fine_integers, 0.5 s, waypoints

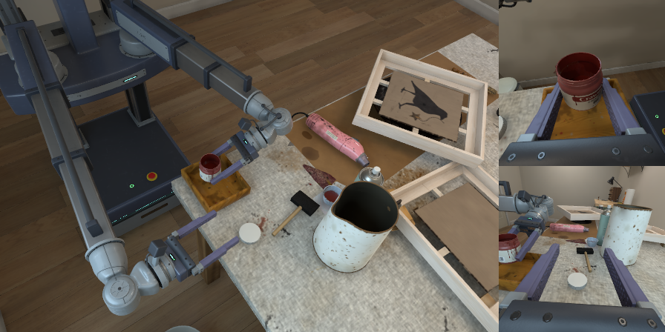R 867 2 159, -9 99 -7, 100 9 0, 70. L 672 86 79, -8 -91 -41, -100 9 0, 55. Camera 1154 -191 873, -45 39 -81, 57 82 8
86720,156,15886,-11924,-13037,-11139,6999,67234,8565,7901,14330,-15601,9284,5536

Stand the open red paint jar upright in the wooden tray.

86704,180,11785,-11927,-13052,-11137,6998,67231,8601,3774,14487,-15535,9388,4567
